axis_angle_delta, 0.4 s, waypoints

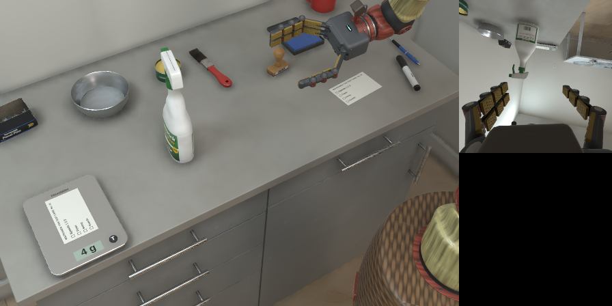R 434 -315 249, 78 62 -14, -63 75 -21, 119. Camera 323 626 1019, 16 -64 -75, -97 -25 0

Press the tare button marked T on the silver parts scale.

position: 4.5 9.1 -2.3; rotation: -0.96 -0.08 0.28 16.7; gripper: 6.1
